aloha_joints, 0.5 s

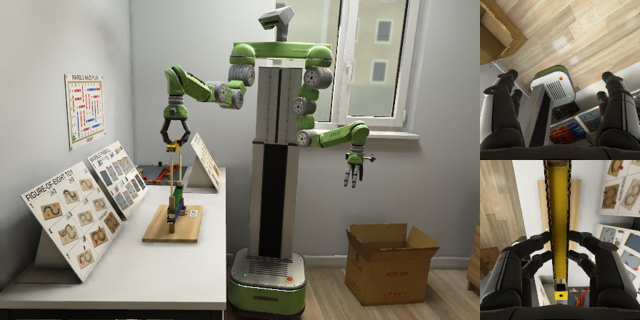R joints 18 45 45 18 50 -131 110, 661 -376 1103, 8 1 -100, 18 -98 0, 23, tips 18 -20 145, 18 19 146, -18 19 146, -18 -20 146. L joints 51 -26 26 112 121 146 -133, 246 397 886, 0 0 -100, 91 -41 0, 126, tips 18 74 147, 18 -74 147, -18 -74 147, -18 74 147. Torso joints 790. Base. Camera 1979 43 1350, -97 -12 -22, -13 99 4
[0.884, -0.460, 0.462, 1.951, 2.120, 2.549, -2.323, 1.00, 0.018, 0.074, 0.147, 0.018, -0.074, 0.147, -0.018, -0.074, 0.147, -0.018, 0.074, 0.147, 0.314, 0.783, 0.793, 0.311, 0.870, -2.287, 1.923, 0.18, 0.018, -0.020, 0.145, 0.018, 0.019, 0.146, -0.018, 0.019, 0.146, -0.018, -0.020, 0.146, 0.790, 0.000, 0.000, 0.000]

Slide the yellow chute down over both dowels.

[0.884, -0.460, 0.462, 1.951, 2.120, 2.548, -2.323, 1.00, 0.018, 0.074, 0.147, 0.018, -0.074, 0.147, -0.018, -0.074, 0.147, -0.018, 0.074, 0.147, 0.314, 0.762, 0.782, 0.327, 0.852, -2.262, 1.904, 0.07, 0.018, -0.001, 0.137, 0.018, -0.011, 0.131, -0.018, -0.010, 0.132, -0.018, 0.010, 0.131, 0.790, 0.000, 0.000, 0.000]
